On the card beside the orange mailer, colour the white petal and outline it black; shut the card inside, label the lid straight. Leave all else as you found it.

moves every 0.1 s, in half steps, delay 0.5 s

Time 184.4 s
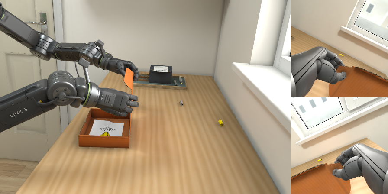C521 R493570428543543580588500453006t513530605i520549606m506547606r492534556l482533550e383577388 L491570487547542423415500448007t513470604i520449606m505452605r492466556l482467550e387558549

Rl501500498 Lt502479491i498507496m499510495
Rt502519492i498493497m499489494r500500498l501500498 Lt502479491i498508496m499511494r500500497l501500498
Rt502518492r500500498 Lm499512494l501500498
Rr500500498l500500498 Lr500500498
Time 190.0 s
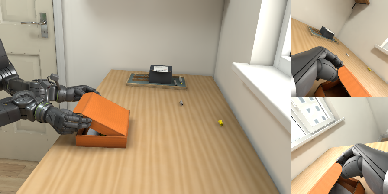C521 R460589432591526531533494406000t513536603i518547605m505547606r491536547l482535542e353587397 L459590482593526473470506405000t512465604i519455605m508454606r491464547l482465543e355586519

Rt501513495i499493498m498491496 Lt499500500i499500500m500500501
Rt501511495i499494498m498492496 Lt500501500i499499500m500499500
Rt501511496m499493496 Lt500502499i499499499m500498499
Rt501510496 Lt500502500i500498500m500498499
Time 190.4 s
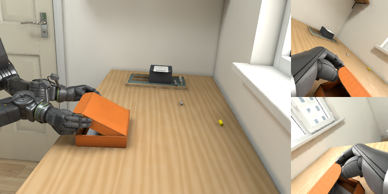C521 R460589432591527531533494406000t513536603i520547605m506547606r491536547l482535542e353587397 L459590482593526473470506405000t513465604i521455605m508455606r491464547l482465543e355586519

Rt501509496i499494498m500493497 Lt500503500i500498500m500498499
Ri499495498m499494497 Lt500508501i500492500m500491499r500500501l500501503
Lt500508500i500491499m499492499r500502505
Lt501508501i500494500m499495500r500501504l501501505
Rm500495498 Lt501506500i500499500m498500500
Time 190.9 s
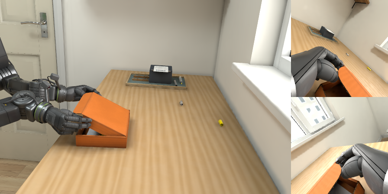C521 R460589432591527531534494406000t513535603i520547606m506547606r491536547l482535542e353587397 L459590482592526472470506405003t512467604i520452605m508452606r491464547l482465543e355586519

Lm498501500r500500502l500500502
Lt500503500i500502500m498501500l500500501
L489500501r500500502l500500501e498500506
L475500502e482502505
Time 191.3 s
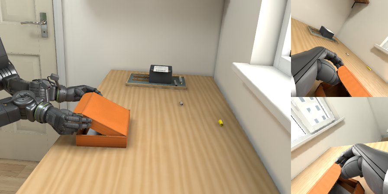C521 R460589432591527531534494406000t513535603i520547605m505546606r491536547l482535542e353587397 L459590481592527472470506405019t512475604i520444605m508444605r491466551l482466546e355586519

L459498504t500498500r500500502l500500501e459504498
L451498507t500497500e447504496
L449490516501502501500t500497500
L448482526504506501500t500498500
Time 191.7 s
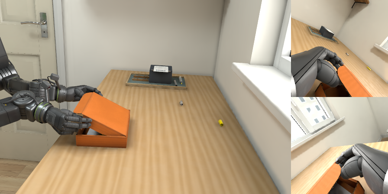C521 R460590432591527531534494406000t513535603i520547605m506547606r491536547l482535542e353587397 L459590481592527472470506405022t513479605i520445605m505445605r491466553l482466548e355586519

L459468528513516503500t500505500i500493500m500494500
L476454518525530508500t500506500m500493500
L490446505533540511500
L500446494538546512500m500498500e537466588
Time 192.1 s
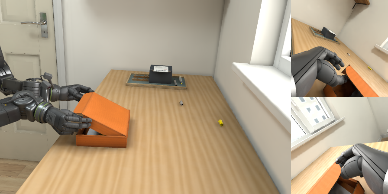C521 R460590432591527531534494406000t513535603i520547605m506547606r491536547l482535542e353587397 L451589483592527472469506405019t513477605i520445605m505445605r491466555l481466549e347586520

L505452486539548513500e552462586
L507462477539548513500e561458576
L509474465538548515500e569458561
L513486455538548515500
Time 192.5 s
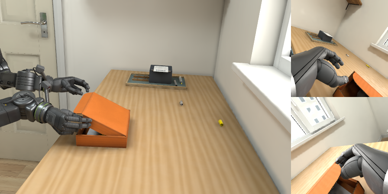C521 R460590432591527531534494406000t513535603i520547605m506547606r491536547l482535542e353587397 L445582486585536462454516412030t513482605i520439605m505439605r491466555l481466549e344583532

Rt502510496 L515498447538550515500
L518504441539550513500
L517506438538550515500
L517508438538548515500
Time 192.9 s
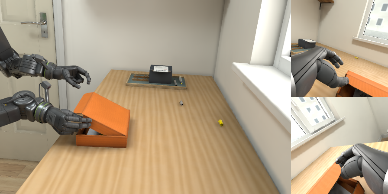C521 R460590432591527531534494406000t513535603i520547605m506547606r491536547l482535542e353587397 L446576482568553450429529435031t513483605i520438605m505438605r491466555l481466549e354576546

L516506442533544514500
L514506451528536511500
L511504467520526507500
hold
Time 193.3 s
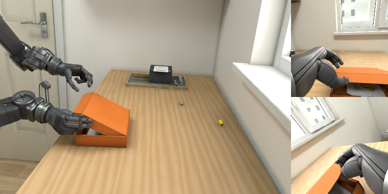C521 R460590432591527531534494406000t514535603i520547605m506547606r491536547l482535542e353587397 L449577471547571447412534468031t513483605i520438605m505438605r491466555l481466549e368570550

L500498494
L499498499
hold
hold
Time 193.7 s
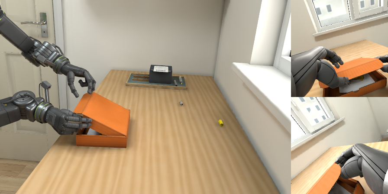C521 R460590432591527531534494406000t514535603i520547605m506547606r491536547l482535542e352587397 L451579463529583453405531495031t513483605i520438605m505438605r491466555l481466549e381565548

hold
hold
L499500499
hold
L500500500
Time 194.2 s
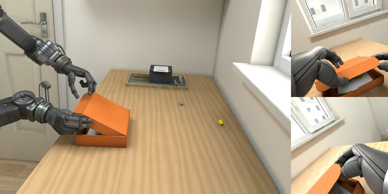C521 R460590432591527531534494406000t514535603i520547605m506547606r491536547l482535542e352587397 L451579462528584453405530498031t513483605i520438605m505438605r491466555l481466549e382564548

Rt501511496m499496499 Le506494502
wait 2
Rt501514494i499494498m500495497l500500501 L504516501
Rm500494497 L511530502500502500500
Rt500505498i500498499m500498499 L514536502
Rt500499500i500501500m500501500l500500499 L510530501501502499500
Rt500498500m499502500 L504520501
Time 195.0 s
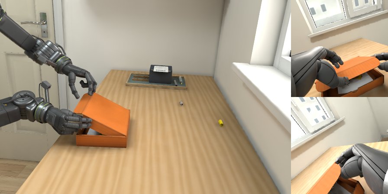C521 R460590432591527531534494406000t514535603i520547605m505547607r491536547l482535542e352587397 L451579462528584454405530498031t513483605i520438605m505438605r491466555l481466549e382563548

R496498499t501498500i499502500m499502500
R483498498t501498500i500503500m500503500
R469498496500502500500t501495500i500506500m500507500r500499501l500500501e480500490 L499504499m499503500
R458498493t500491500m500507499r500500503l500499503 Lt500498500
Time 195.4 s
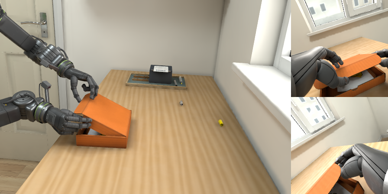C521 R460590432591527531534494406000t513535603i520547605m505547607r491536547l481535543e353587397 L453583463527584453405531499034t513484605i520438605m505437605r491466555l481466549e381564548

R458496484t500491500i500504500m500504499r500500504l501498505 Lt500497499m499504500
R470494465t500496501r500499503l501497504
R487492448500498503500t500503501i500497500m500496500r500498506l501499505
R518484446495484509500i500495500m500494500 Lt500497500m500505499
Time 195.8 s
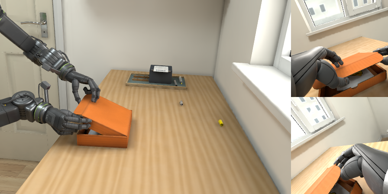C521 R459590432591527531534494406006t513531604i520550605m505550607r491536547l481535542e350587396 L454585463528584453405531499034t513484605i520438605m506436605r491466555l481466549e381565548

R547476456490470518500t500506500i500494500e546482418 Lt500496500i500501500m500504499l501501501
R569470473484458524500t500506500i500494500m500494500e579470407 Lt501491499i500504500m500505499r500500499l501500499
R579468487485452526500t499505500i500494500m500494500e602458406 Lt501487498i499506499m500507498r500500498l501500498
R581470499483450528500t499505500i500494500m500494500e614444414 Lt501489498i499504499
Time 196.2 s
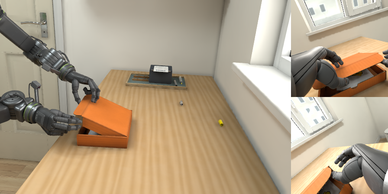C521 R452589428591527531533494406019t513523604i520555605m505555606r491535551l482533547e345586391 L454585463528584453405531499034t512484604i520438605m505437606r491466555l481466549e381565548

R581474511482448529500t500506499i500495499m500495499 Lt500493499r500500498l501500498
R582484528482448529500i499497499 Lt500497500i500499501m499506499r500500498l500500498
R581494545482448529500t502513495i498493497m500493496r500500498l500500499 Lt500499500i501498501m499505499r500500498
R574506568483452528500t503522489i497489495m499489493l500500498 Lt500499500r500499498
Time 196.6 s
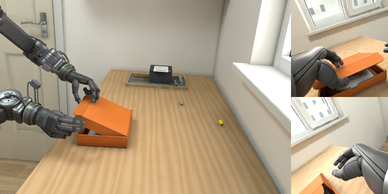C521 R461586422580539545551493414005t513530605i520548606m505548606r491534556l482533550e357582376 L454585463528584454405531499031t513483604i520441605m505437606r491466554l482467549e381565548

R567516584485456526500t502514494i498493497m499493496r500500497l501500498 Lt500499500i500498500m500504499r500499499
R561524597486458525500t500504499i498498500m499499500l501501498 Lt500499500r500500501l500500501
R558528600486460525500t499500500i498500500r500500498l501501498 Lt500500499
R556530600486460522500t500500499m501500500r500500498l500500498 Lr500501502
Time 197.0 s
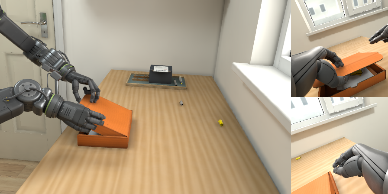C521 R475583425555557561576496435000t513535604i520543605m505543605r491534556l482533550e378571366 L454585462528584454405531499028t513480604i519443605m506436606r491466552l482467547e381565548

R554528596487462521500t500502499i499497499m500499500r500500498l500500498 Lt501500500m499503500l501500501
R546522584490468518500r500501498l500500499 Ll501500501
R535516566491476513500r500501499 Lt500499500r500500501
R519508538493486507500r500501500 Ll500500501
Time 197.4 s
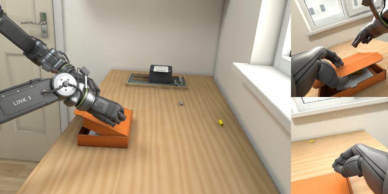C521 R487587441526570567591505459000t513537604i520543606m505541605r491534553l482534547e397562376 L454585463528584454405531499030t513481604i519441605m506437605r492465551l482467547e381565548

R508502518m500499499 Lt500499500
hold
Rl500500501
hold
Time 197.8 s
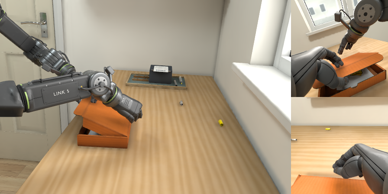C521 R496592457502576565597515479000t512535604i520541605m505541605r492534550l482534545e410553392 L454585463528584454405531499031t513483604i519441605m506437606r492466553l482467548e381565548

R497502500 Li500499500r500500501
R496518496500502500500 L497502500500504500500t500501500i501497500m500500499l500500501
R494534495500504500500i500499500 L493502502500506500500t500505500i501493500m500496499r500500501
R491544495 L493502502t500508500i500491500m500494500r500500501
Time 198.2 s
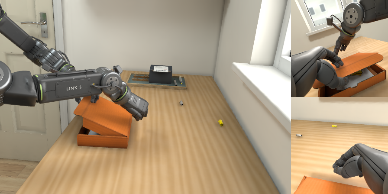C521 R498593461497577563597517483000t512535604i520541605m505541605r492535551l482534546e412551396 L454585463528584454405531499031t512483604i519441605m505437606r492466553l482467548e381565548

R488542495500504500500 L492500501499502501500i500493500m500494500r500500501
R484532497e494510498 L490500499m500497500
R483520498 L491498498499500504500
L496496499501500514500
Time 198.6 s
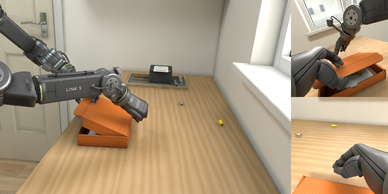C521 R497596460498577563597517482000t512535604i520541605m505541605r492535551l482534546e411552397 L454586463527584453405531501035t512484604i520437605m506435605r492466554l482467549e381564548

R491504498 L500492500502500525500
L503490500501500535500
L503488500500502540500e546464496
L503486500501502535500e544466496
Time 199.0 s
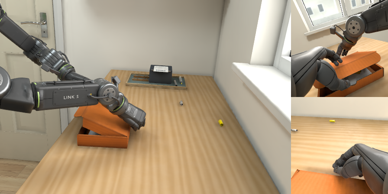C521 R496603460499577563597517481000t513536604i520542606m505541605r492535551l482534546e409554396 L452586463526584452405530502047t512491604i520431605m506430605r492466555l482467549e380564549

L503488500502502531500t500496500i500503500m500503500e536472492
L506492500503500524500t500494500i500505500m500505500e529480488
L508494499503500518500i500505500
L511496499501500511500t500495500i500505500m500505500
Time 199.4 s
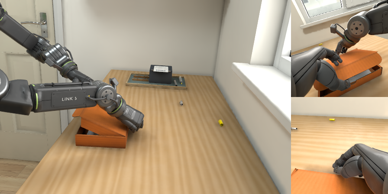C521 R495603460499577563597517480000t513536604i520542606m505541605r492535551l482534546e409555396 L452585463509587452401511502048t512491604i520431605m506430605r492466555l482467549e386560549

Ri499498499 L511498499t501500500i500501500m499500500
L511498499t501493499i500504500m499503500r500500499
L508500499500500497500t501482496i499509498m500508498r500500498l501500498
L503502500499500483500t500499500i500501500m500502500r500500501l500500501
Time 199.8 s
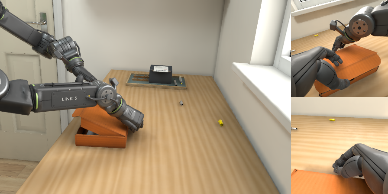C521 R495603460499577563597517480000t513536604i520542606m505541605r492535551l482534546e409555396 L453584463494588453400494502039t512486604i520435605m506434605r492466555l482467549e392556547

L497506500499500467500m500500501r500500501
L493506499499500459500l500500501
L492508501499500456500
L493508499499498459500t499502500
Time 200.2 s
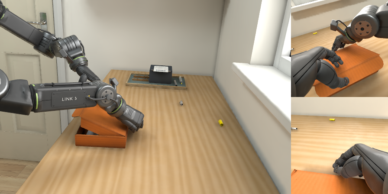C521 R495603460499577563597517480000t513536604i520542605m505541605r492535551l482534546e409555396 L455584463492588453400492502026t513478603i520440605m505438605r492466554l482467549e393555546

L494508498498500463500t499502500
L496506499498500475500
hold
L499502499
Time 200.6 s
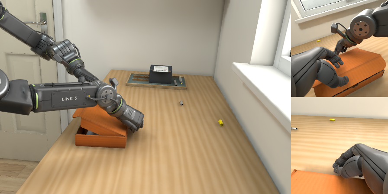C521 R495603460499577563597517481000t513536604i520542605m505541605r492535551l482534546e409555396 L456585463511587453401514502031t513482604i520438605m505438606r492466555l482467550e387559548

hold
Lt499500501
hold
R492498501 L493504499499498489500t499499500
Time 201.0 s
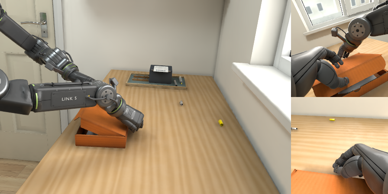C521 R495603460499577563597517481000t513536604i520542605m505541605r492535551l482534546e409555396 L456586463526584452405531502033t513484604i520438605m505438606r492466555l482467550e382564548

R486498501500498500500 L486510498500498479500
R486498501 L487512499500498476500e469522496
Rt500503499m500498499 L494510498499500480500t499499500
L504512498499500483500t499498500
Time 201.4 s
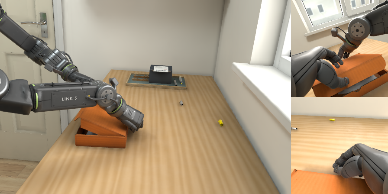C521 R495603460499577563597517481000t513536604i520542605m505541605r492535551l482534546e409555396 L456586463526584452405531502033t513484605i520438605m505438606r492466555l482467550e382564548

L508518499499500486500
L510518501499498489500
L508518499501500493500
L508516499501500496500t499496500
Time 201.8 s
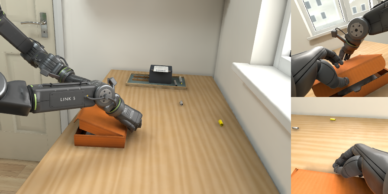C521 R493603460499577563597517481000t513537604i520542605m505542605r492535551l482534546e408555395 L454587463537580452409542501033t513484605i520438605m505438606r492466555l482467550e377567548

L508514499
L504514498500498497500t499494499
L501512499500498494500
L500508500t498492499
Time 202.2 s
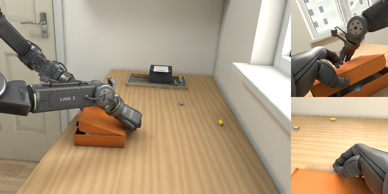C521 R493603460498577563597517481000t513537603i520543606m505542605r492535551l482534546e408555395 L456590463542577452413548501035t513485605i520438605m505438606r492466555l482467550e374570546

Rt499501499 L500504500500500497500t498492499
Lt498492499
Ri500497499m500498499 Lt498492499
Lt498492499
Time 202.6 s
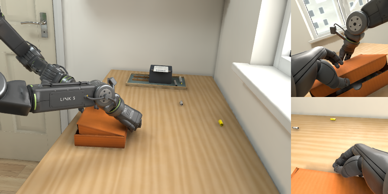C521 R493603460498577563597517481000t513538603i520543606m505542605r492535551l482534546e408555395 L456593463543576452413550501035t513486605i520438605m505438606r492466555l482467550e373571545

Lt498492499
Lt498492499
hold
Lt498492499
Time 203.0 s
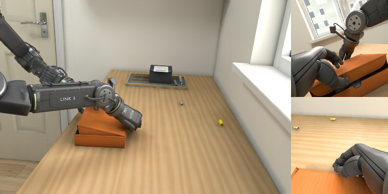C521 R493603460498577563597517481000t513538603i520543606m505542605r492535551l482534546e408555395 L456593463544576452414551501034t513485605i520438605m505438606r492466555l482467550e372572545

hold
L499504499
L496508499501498499500
L496508499501498508500
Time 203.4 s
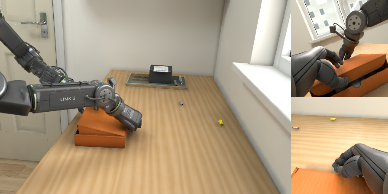C521 R493603460498577563597517481000t513538603i521543606m505542605r492535551l482534546e408555395 L456593463544576452414551501033t513484605i520438605m505438606r492466555l482467550e372572545

Rm500499499 L499506499501498520500
Rt499500499 L499504499500500527500
L499506499500500527500t500497499i500499500m500500499
Rt499500500m500498500 L494504500502500528500t500503499i500493500m500494499
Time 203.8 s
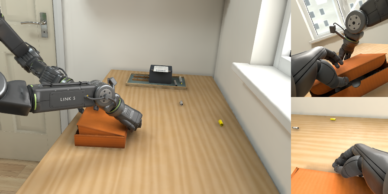C521 R493603460498577563597517481000t513538603i521543606m505542605r492535551l482534546e408555395 L456594463544576452414551501030t512481604i520438605m505438606r492466555l482467550e371572544

L492502501502500528500t501506499i500490500m500490499
L490502499500502521500t501507500i500492500m500490500e526478510
Ri499498499 L490506499t501507500
L490510499500500503500m500497501
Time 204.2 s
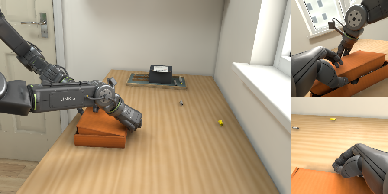C521 R493603460498577563597517481000t513538602i521543606m505543605r492535551l482534546e408555395 L455595462534581453408539500033t511483605i520438605m505436605r492466555l482467550e375569545

L489514501501500499500t501503500
L490516499500500494500m499501501
L492518501499500492500m499503501
L494518500m499505500
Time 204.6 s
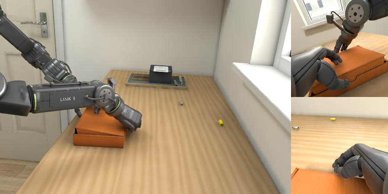C521 R493603460498577563597517481000t513537603i521542605m505542605r492535551l482534546e408555394 L454596462523585452404527501050t512490604i520429605m506426604r492466555l482467550e379566547

L496516499m499506500
Ri499498499 L499510499m499507500
L499506499m499506500
Lm499506500
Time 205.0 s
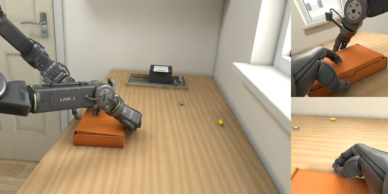C521 R493603460498577563597517481000t513536603i521542605m505542605r492535551l482534546e408555394 L452599463526584452404530501055t512493604i520428605m506423605r492466555l482467550e377568547

Lm499507500
Ri499497500
Lm499508500
hold
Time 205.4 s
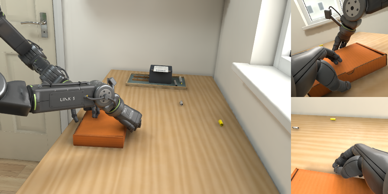C521 R493603460498577563597517481000t513536603i520542605m505542605r492535551l482534546e408555394 L452601463527584453405531501054t513493604i520428605m505425605r492466555l482467550e376569546

R499496499 L497500500m499509499
R507484498 L497480500
R514468499 L497456500m499509499
R514448499 L499436499500500500500m500502500
R506434500 L499434499m501496501
R500436500 L496454499m501494501
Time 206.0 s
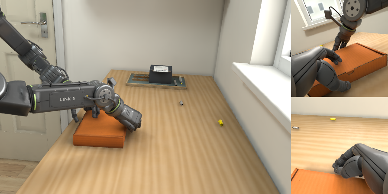C521 R493603460498577563597517481000t513536603i520542605m505542605r492535551l482534546e408555394 L452600463528584453405532501053t513493604i520428605m505426605r492466555l482467550e375569546

R497444500
R497466500
L500498500
R499494499
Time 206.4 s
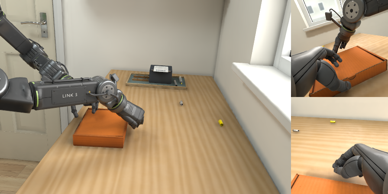C521 R495597460498577563597517481000t513536603i520542605m505542605r492535551l482534546e410552394 L452593463527584453405531500049t513493604i520428605m505434605r492466555l482467550e378567548

hold
hold
R490496475495498493500 L494490476500506497500t500496500i500502500m500502500e515498492
R483492447491494486500t500498500i500502500m500502500r500500501 L491482450500512494500t500491500i500508500m500508500e524500479
